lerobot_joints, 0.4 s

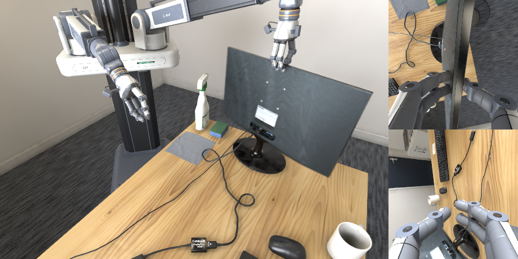R joints -23 85 24 12 -32 159, 626 103 288, 69 41 -60, -46 -39 -80, 6, tips 0 -12 145, 12 11 147, -12 11 147. L joints 38 104 265 0 -99 -102, 596 591 398, 8 6 -100, -43 90 2, 10, tips 0 18 145, 12 -10 146, -12 -9 146. Torso joints 716. Camera 1268 141 680, -79 16 -59, 20 98 -1
{"right_j1.pos": -22.9, "right_j2.pos": 84.7, "right_j3.pos": 23.6, "right_j4.pos": 12.1, "right_j5.pos": -32.0, "right_j6.pos": 159.3, "right_grip.pos": 5, "right_thumb_x.pos": 0.0, "right_thumb_y.pos": -12.0, "right_thumb_z.pos": 145.5, "right_index_x.pos": 11.5, "right_index_y.pos": 11.2, "right_index_z.pos": 146.7, "right_middle_x.pos": -11.5, "right_middle_y.pos": 11.3, "right_middle_z.pos": 146.8, "left_j1.pos": 37.7, "left_j2.pos": 104.1, "left_j3.pos": 264.8, "left_j4.pos": 0.0, "left_j5.pos": -98.6, "left_j6.pos": -102.1, "left_grip.pos": 8, "left_thumb_x.pos": 0.0, "left_thumb_y.pos": 17.6, "left_thumb_z.pos": 144.6, "left_index_x.pos": 11.5, "left_index_y.pos": -9.6, "left_index_z.pos": 146.0, "left_middle_x.pos": -11.5, "left_middle_y.pos": -9.5, "left_middle_z.pos": 146.0, "t1.pos": 716.0}

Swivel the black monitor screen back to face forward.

{"right_j1.pos": -22.9, "right_j2.pos": 84.6, "right_j3.pos": 23.0, "right_j4.pos": 12.2, "right_j5.pos": -32.0, "right_j6.pos": 159.2, "right_grip.pos": 5, "right_thumb_x.pos": 0.0, "right_thumb_y.pos": -12.2, "right_thumb_z.pos": 145.7, "right_index_x.pos": 11.5, "right_index_y.pos": 11.7, "right_index_z.pos": 147.4, "right_middle_x.pos": -11.5, "right_middle_y.pos": 10.9, "right_middle_z.pos": 146.7, "left_j1.pos": 37.5, "left_j2.pos": 104.9, "left_j3.pos": 265.3, "left_j4.pos": -0.2, "left_j5.pos": -99.2, "left_j6.pos": -102.0, "left_grip.pos": 0, "left_thumb_x.pos": 0.0, "left_thumb_y.pos": -18.1, "left_thumb_z.pos": 122.7, "left_index_x.pos": 11.5, "left_index_y.pos": 17.8, "left_index_z.pos": 129.7, "left_middle_x.pos": -11.5, "left_middle_y.pos": 18.8, "left_middle_z.pos": 129.7, "t1.pos": 716.3}
